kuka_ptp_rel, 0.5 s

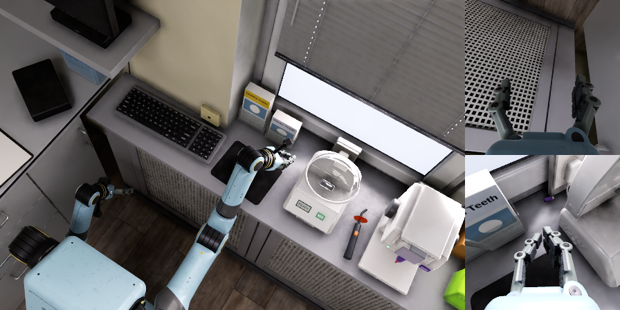R joints 101 -2 64 -25 -97 -160, 828 -307 904, 65 -38 -66, -51 -86 -1, 4. L joints 25 0 144 0 -112 15, 496 242 578, 57 0 -82, -22 97 -15, 104. Torso joints 66. Camera 89 -415 2329, 40 18 -90, 52 -85 7

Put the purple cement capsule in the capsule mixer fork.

R: PTP_REL {A1 3.44, A2 3.98, A3 -17.01, A4 3.69, A5 19.46, A6 -1.10}
R: GRIP(6.8)
L: PTP_REL {A1 -0.02, A2 0.08, A3 0.04, A4 0.08, A5 -0.01, A6 0.08}
